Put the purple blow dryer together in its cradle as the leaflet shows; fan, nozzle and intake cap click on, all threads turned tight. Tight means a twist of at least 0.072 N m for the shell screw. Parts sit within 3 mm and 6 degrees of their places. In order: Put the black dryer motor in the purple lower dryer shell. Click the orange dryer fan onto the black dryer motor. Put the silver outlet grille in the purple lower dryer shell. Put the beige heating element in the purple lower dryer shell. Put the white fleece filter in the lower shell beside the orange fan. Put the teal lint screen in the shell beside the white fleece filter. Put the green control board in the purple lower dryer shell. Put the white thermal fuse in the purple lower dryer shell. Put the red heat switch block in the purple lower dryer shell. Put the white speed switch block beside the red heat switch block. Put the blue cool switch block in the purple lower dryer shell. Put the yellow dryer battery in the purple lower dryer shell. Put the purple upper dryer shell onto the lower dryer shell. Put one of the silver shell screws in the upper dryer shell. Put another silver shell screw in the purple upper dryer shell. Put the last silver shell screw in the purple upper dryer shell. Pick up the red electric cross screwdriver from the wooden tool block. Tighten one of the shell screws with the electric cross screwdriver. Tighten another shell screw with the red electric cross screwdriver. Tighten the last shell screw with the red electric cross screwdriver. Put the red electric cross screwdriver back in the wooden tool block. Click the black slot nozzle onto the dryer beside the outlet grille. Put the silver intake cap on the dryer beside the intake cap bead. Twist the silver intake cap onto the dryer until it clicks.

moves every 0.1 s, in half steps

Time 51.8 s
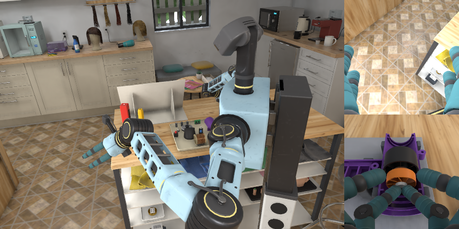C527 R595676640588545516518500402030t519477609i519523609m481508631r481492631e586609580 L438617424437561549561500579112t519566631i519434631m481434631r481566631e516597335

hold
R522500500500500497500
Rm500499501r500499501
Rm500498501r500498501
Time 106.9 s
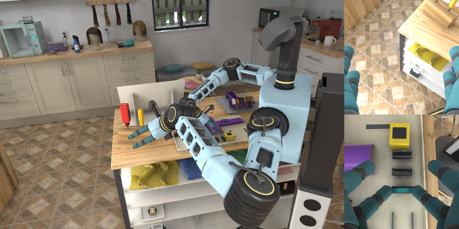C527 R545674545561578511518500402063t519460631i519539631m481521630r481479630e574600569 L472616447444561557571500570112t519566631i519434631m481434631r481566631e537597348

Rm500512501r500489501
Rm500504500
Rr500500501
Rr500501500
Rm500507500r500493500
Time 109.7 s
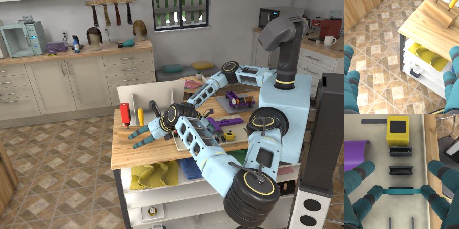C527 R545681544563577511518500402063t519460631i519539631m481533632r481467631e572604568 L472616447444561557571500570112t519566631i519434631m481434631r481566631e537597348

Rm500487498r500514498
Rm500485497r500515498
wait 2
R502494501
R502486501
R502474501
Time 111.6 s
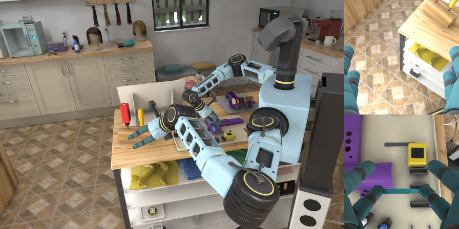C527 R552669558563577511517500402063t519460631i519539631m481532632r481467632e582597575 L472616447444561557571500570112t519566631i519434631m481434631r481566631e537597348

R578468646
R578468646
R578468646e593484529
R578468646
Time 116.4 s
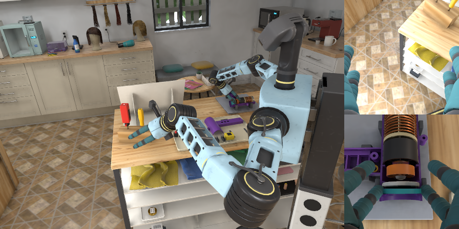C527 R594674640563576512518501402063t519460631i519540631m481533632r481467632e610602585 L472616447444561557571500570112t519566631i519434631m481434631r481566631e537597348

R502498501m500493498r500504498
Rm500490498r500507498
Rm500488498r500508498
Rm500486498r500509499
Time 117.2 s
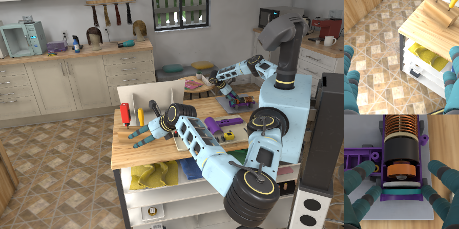C527 R594674640564576512518500402063t519460631i519540631m481537631r481463630e610602585 L472616447444561557571500570112t519566631i519434631m481434631r481566631e537597348

Rm500509500r500493500
Rm500500501r500500501
Rm500495501r500504501
Rm500495501
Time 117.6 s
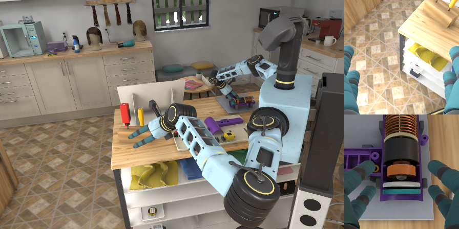C527 R594674640564576512518500402063t519460631i519540631m481544631r481457631e610602585 L472616447444561557571500570112t519566631i519434631m481434631r481566631e537597348

hold
Rm500498500
Rr500501500
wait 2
R502476496t500511500i500489500m500490500r500511500
R504454493t500512500i500488500m500488500r500512500e526488502
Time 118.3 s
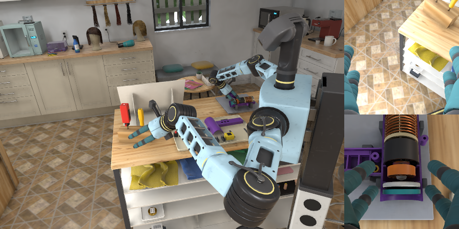C527 R594674640564576512518500402059t519463631i519538631m481539631r481461631e611602585 L472616447444561557571500570112t519566631i519434631m481434631r481566631e537597348

R515436472501514512500t500512500i500488500m500488500r500512500e563482503
R528434445504530522500t500512500i500488500m500488500r500512500
R541442420505546534500t500512500i500488500m500488500r500512500
R549454404506554541500t500511500i500488500m500488500r500512500
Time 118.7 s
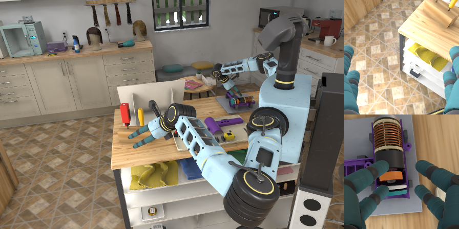C527 R597664633557582507506504400027t519479631i519523631m481524631r481476631e625599585 L472616447444561557571500570112t519566631i519434631m481434631r481566631e537597348

R551460396504560545500t500503500i500495499m500494499r500506499
R553464392503562547500t500513495i500480492m500480492r500520492
R552466390503564547500t500503499i500495498m500494498r500505498
R551468396502560544500t500512496i500483493m500482493r500517493
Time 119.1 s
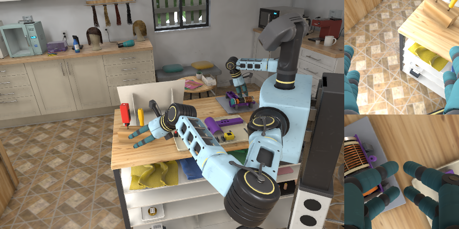C527 R604658617534594495473504404001t519490628i519508627m481509628r481491627e650605577 L472616447444561557571500570112t519566631i519434631m481434631r481566631e537597348

R537476423501544532500t500495502i500507503m500506503r500494503
R523486455500526518500t500504499i500494499m500494499r500506499
Rt500494503i500508504m500507504r500493504
Rt500496502
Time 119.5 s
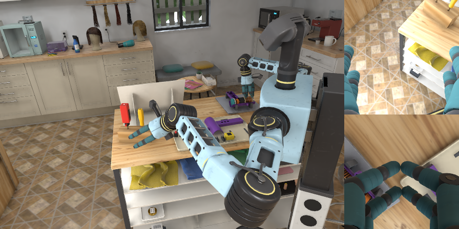C527 R609656607519598492455501411000t519491629i519507628m481507629r481492628e661611569 L472616447444561557571500570112t519566631i519434631m481434631r481566631e537598348

hold
hold
Rm500502500
B500500501
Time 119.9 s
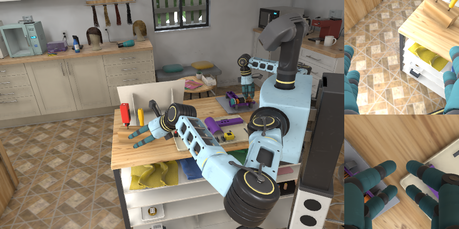C527 R609656607519598491454500411011t519486631i519513631m481514631r481486631e661611569 L472616447444561557571500570112t519566631i519434631m481434631r481566631e536598349

B499498510
B496494525
B494490542
B493487556
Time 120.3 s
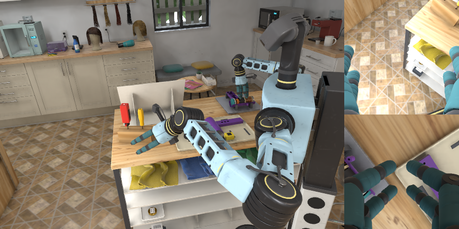C527 R598656608519598492463500407011t519486631i519513631m481514631r481486631e656611574 L476616437440561551565500576112t519566631i519434631m481434631r481566631e546597345

B492485565
B491484567
B492485563
B493487554
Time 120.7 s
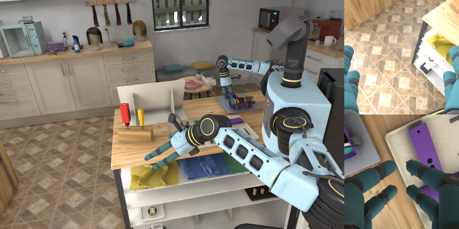C527 R575656608520598496481500402011t519486631i519513631m481514631r481486631e638611585 L488616417431561539549500587112t519566631i519434631m481434631r481566631e574598340

B495491540
B497495522
hold
B500500501
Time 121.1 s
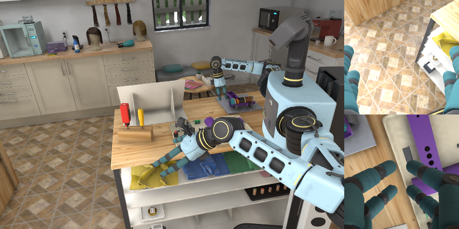C527 R569656608521598497487500401011t519486631i519513631m481514631r481486631e630611589 L493616411429561535544500590112t519566631i519434631m481434631r481566631e586597340

B500500502
B499499505
B499498506
B499498507
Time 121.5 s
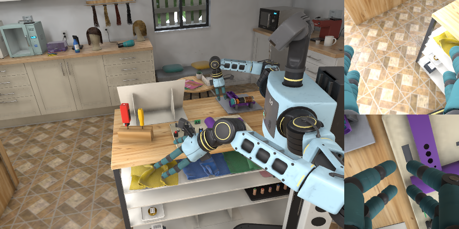C527 R567656607521598498488500401011t519486631i519513631m481514631r481486631e629611590 L494616410428561534543500590112t519566631i519434631m481434631r481566631e588598340

B499498509
B498498511
B498497512
B498497512
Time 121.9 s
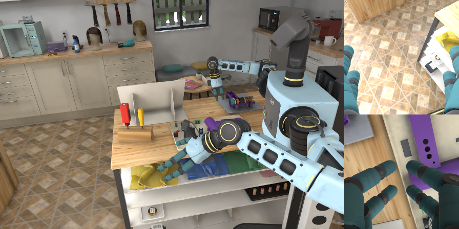C527 R563656606521598498491500400011t519486631i519513631m481514631r481486631e626611591 L496616407427561532540500592112t519566631i519434631m481434631r481566631e592598340

B498497513
B498497515
B498496516
B498496516
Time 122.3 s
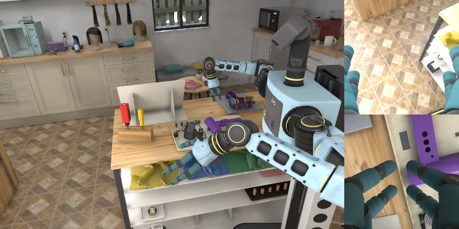C527 R558656605521598499496500400011t519486631i519513631m481514631r481486631e622611592 L500616403426561528536500593112t519566631i519434631m481434631r481566631e599598340

B498496517
B498496518
B498496518
B497496518
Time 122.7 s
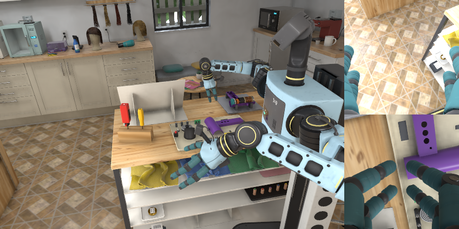C527 R551656604521598500501500400011t519486631i519513631m481514631r481486631e616611594 L504616399424561524531500595112t519566631i519434631m481434631r481566631e606598341

B497496518
B498496518
B498496517
B497496517
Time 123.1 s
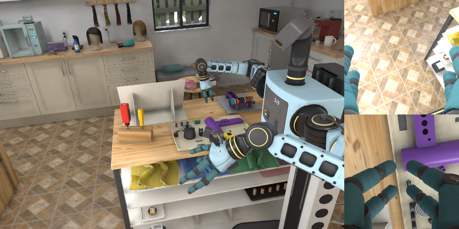C527 R546656602521598501506500400011t519486631i519513631m481514631r481486631e610611595 L509616394423561520526500597112t519566631i519434631m481434631r481566631e614598342

B497496517
B498496517
B498496516
B498497514
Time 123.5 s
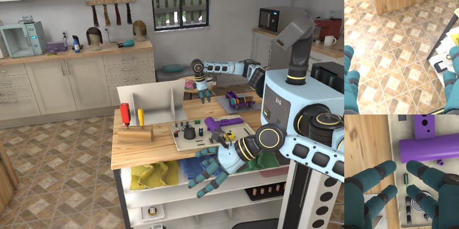C527 R540656599521598502511500401011t519486631i519513631m481514631r481486631e605611597 L514616391422561517521500598112t519566631i519434631m481434631r481566631e621598344

B498497513
B499497512
B499497512
B498498510
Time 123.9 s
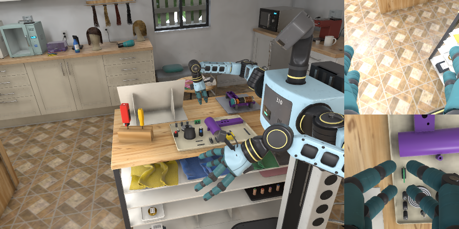C527 R536656598521598503515500401011t519486631i519513631m481514631r481486631e601611597 L518616388422561514517500598112t519566631i519434631m481434631r481566631e626598345

B498498509
B499498507
B500499506
B500499504
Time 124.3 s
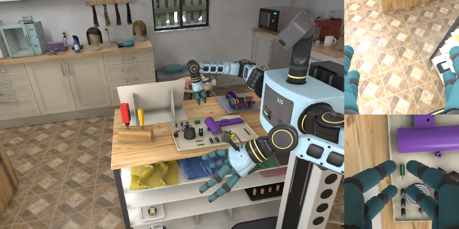C527 R534656597521598504517500401011t519486631i519513631m481514631r481486631e599611597 L520616387421561512515500599112t519566631i519434631m481434631r481566631e630598346

B499500503
hold
hold
hold
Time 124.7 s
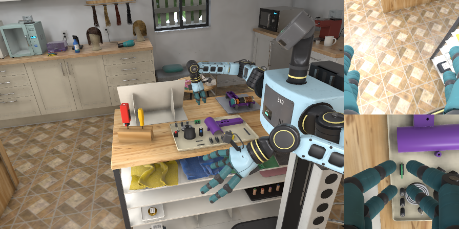C527 R534656596520598504517500401011t519486631i519513631m481514631r481486631e598611597 L520616386421561512515500599112t519566631i519434631m481434631r481566631e631598346

hold
hold
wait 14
E499500
E484497
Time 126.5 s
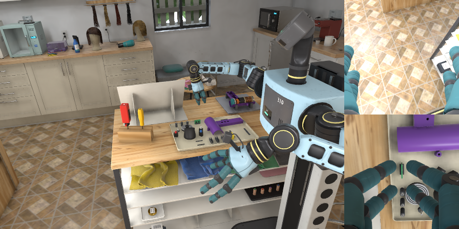C527 R534656596521598504517500401011t519486631i519513631m481514631r481486631e598611597 L520616386421561512515500599112t519566631i519434631m481434631r481566631e631598346

E456492
E421486
E393482
E379479
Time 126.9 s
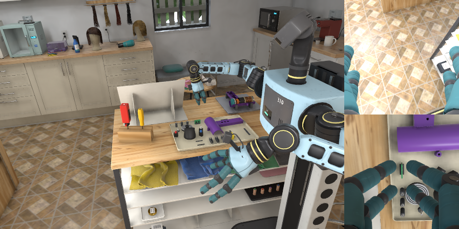C527 R534656596521598504517500401011t519486631i519513631m481514631r481486631e598611597 L520616386421561512515500599112t519566631i519434631m481434631r481566631e631598346

E383480
E406484
E441490
hold
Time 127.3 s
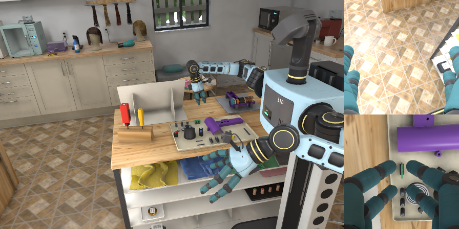C527 R534656596521598504517500401011t519486631i519513631m481514631r481486631e598611597 L520616386421561512515500599112t519566631i519434631m481434631r481566631e631598346

hold
hold
hold
hold
hold
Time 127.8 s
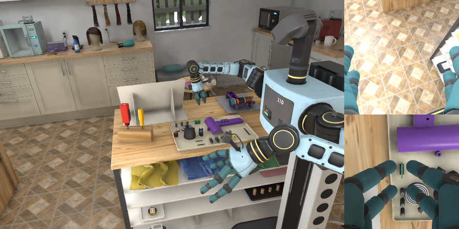C527 R534656596521598504517500401011t519486631i519513631m481514631r481486631e598611597 L520616386421561512515500599112t519566631i519434631m481434631r481566631e631598346

R498540499e504490501
R496580500500498500500
R494606500
R496606500499498502500
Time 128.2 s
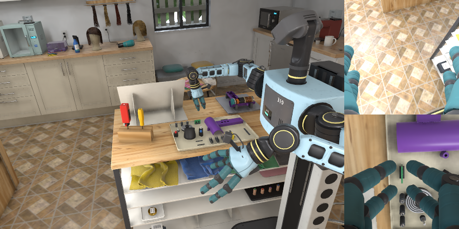C527 R533667596521598504518500402011t519486631i519513631m481514631r481486631e598609598 L520616386421561512515500599112t519566631i519434631m481434631r481566631e631598346

R498592499
R500574500
R502546501
hold
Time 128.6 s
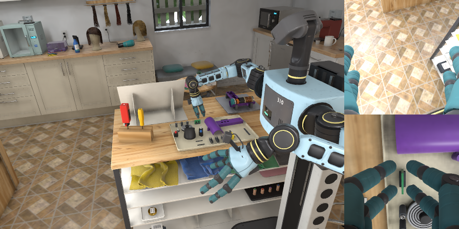C527 R532679596521598503518500402011t519486631i519513631m481514631r481486631e596608598 L520616386421561512515500599112t519566631i519434631m481434631r481566631e631598346

R503508499
hold
hold
hold
R501510498
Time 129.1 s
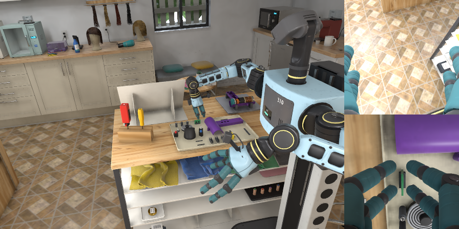C527 R532680596520598504518500402011t519486631i519513631m481514631r481486631e596608598 L520616386421561512515500599112t519566631i519434631m481434631r481566631e631598346

R501522496
R501530496
R501532498
R501526498
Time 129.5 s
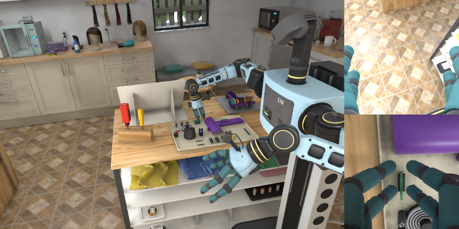C527 R532684596520598504518500402011t519486631i519513631m481514631r481486631e594608598 L520616386421561512515500599112t519566631i519434631m481434631r481566631e631598346

R503520499
hold
hold
hold
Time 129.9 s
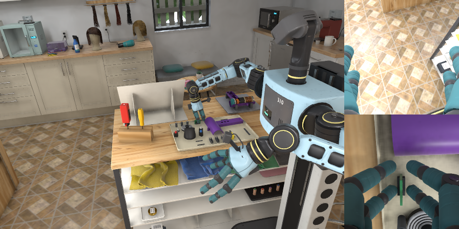C527 R532686596520598504518500402011t519486631i519513631m481514631r481486631e593608598 L520616386421561512515500599112t519566631i519434631m481434631r481566631e631598346

hold
Rm500491498r500509498
hold
Rm500492498
Rm500494498r500505498
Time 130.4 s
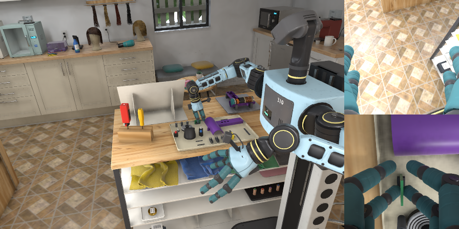C527 R532686596520598504518500402011t519486631i519513631m481508630r481492630e594608598 L520616386421561512515500599112t519566631i519434631m481434631r481566631e631598346

Rm500491497r500508497
Rm500488496r500511496
Rm500487495r500514494
Rm500486494r500515493
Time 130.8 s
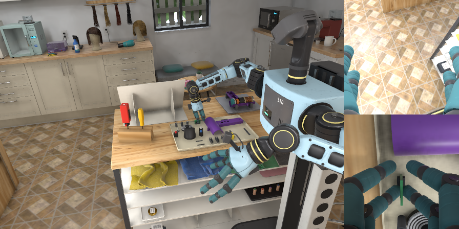C527 R532686596520598504518500402011t519486631i519513631m481507631r481492630e594608598 L520616386421561512515500599112t519566631i519434631m481434631r481566631e631598346

Rm500485492r500516492
Rm500484491
hold
hold
R502494501
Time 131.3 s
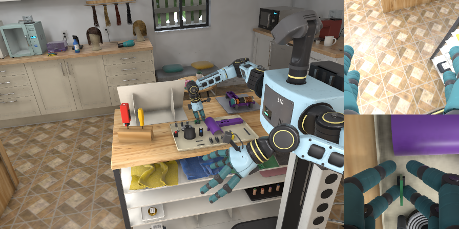C527 R532686596520598504518500402011t519486631i519513631m481507630r481492630e594608598 L520616386421561512515500599112t519566631i519434631m481434631r481566631e631598346

R502486501
R502474501e509508499
R503464499
R503456499
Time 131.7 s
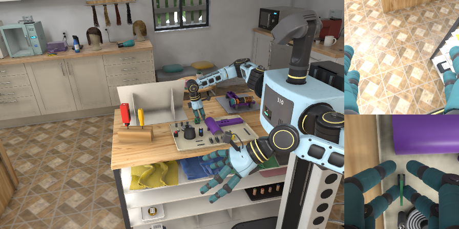C527 R532683596520598503518500402011t519486631i519513631m481507630r481492630e595608598 L520616386421561512515500599112t519566631i519434631m481434631r481566631e631598346

R503452499
R500462500
R502478501
hold
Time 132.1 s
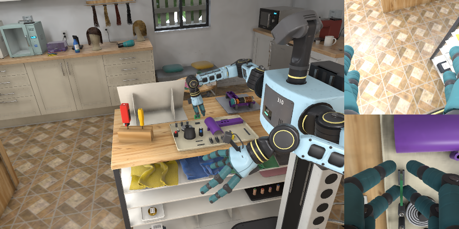C527 R532677596520598504518500402011t519486631i519513631m481507630r481492630e596609598 L520616386421561512515500599112t519566631i519434631m481434631r481566631e631598346

hold
hold
R537492536
R572484574e572518492
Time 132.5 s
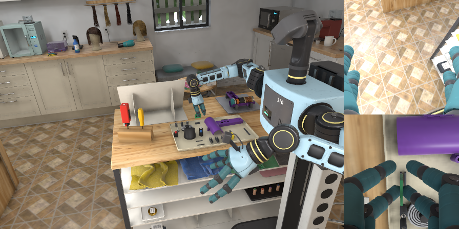C527 R535676599520598503518500402011t519486631i519513631m481507630r481492630e597609598 L520616386422561512515500599112t519566631i519434631m481434631r481566631e631598346

R602476605e598522485
R613474616e598516481
R616474619e586510478
R616474619e575502478
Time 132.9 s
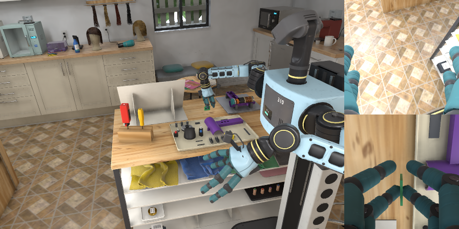C527 R552672617519598503518499402011t519486631i519514631m481507630r481492630e613612595 L520616387421561512515500599112t519566631i519434631m481434631r481566631e631597346

R616474619e565500478
R618474620
R618474620
R618474620
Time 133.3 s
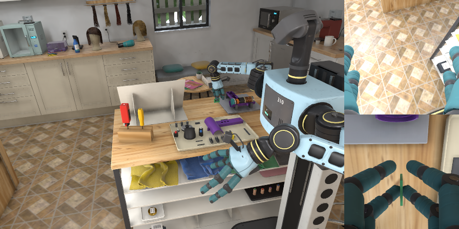C527 R570669636520598503518499402011t519486631i519514631m481507630r481492630e622611592 L520616387421561512515500599112t519566631i519434631m481434631r481566631e631597346

R616474619e515486495
R616472619e502490501
R615474621
R614476619
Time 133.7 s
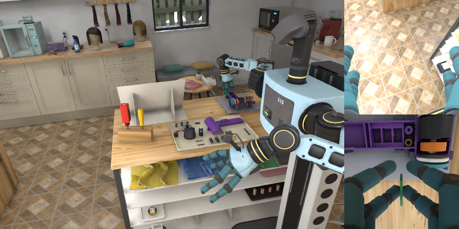C527 R589665656519598502518499402011t519486631i519514631m481507630r481492630e623609592 L520616387421561512515500599112t519566631i519434631m481434631r481566631e631597346

R603486608
R589498591
R559518562
R533534535
